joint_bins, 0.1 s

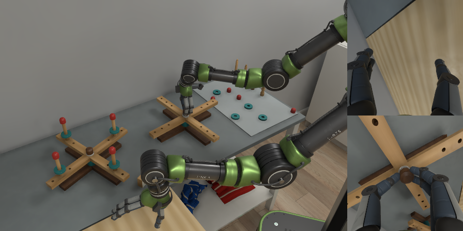R joints -7 35 58 -27 -79 -116, 689 -179 100, -9 14 -99, -56 81 17, 19, tips 0 -17 144, 12 18 146, -12 20 146. L joints 23 34 68 0 -110 0, 673 472 152, 49 20 -85, -78 -33 -53, 126, tips 0 75 145, 12 -74 147, -12 -74 147. Torso joints 674. Base. Camera 397 1017 1033, 22 -76 -62, -96 -29 1

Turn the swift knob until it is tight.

128 135 115 130 110 167 9 128 128 128 128 128 128 128 128 128 128 128 128 128 128 128 255 128 128 128 128 128 128 128 128 128 128 128 128 128
